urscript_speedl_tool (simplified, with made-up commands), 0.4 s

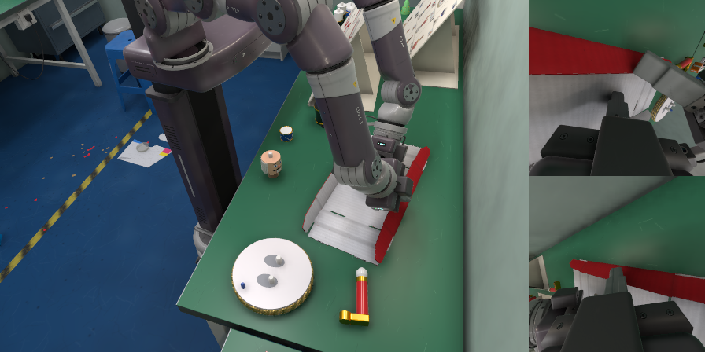R 226 620 523, 53 78 34, -27 53 -80, 0. L 174 645 568, -31 78 -54, -39 -62 -68, 0. Base. Camera 661, -8 71 70, 99 11 0

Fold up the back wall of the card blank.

right: speedl(in_tool([0.091, -0.002, -0.005, 0.00, 0.00, 0.00]), a=5)
right: rq_move(254)
left: speedl(in_tool([0.001, 0.003, -0.003, 0.00, 0.00, 0.00]), a=5)
left: rq_move(255)
set_base([0.000, 0.000, 0.000])
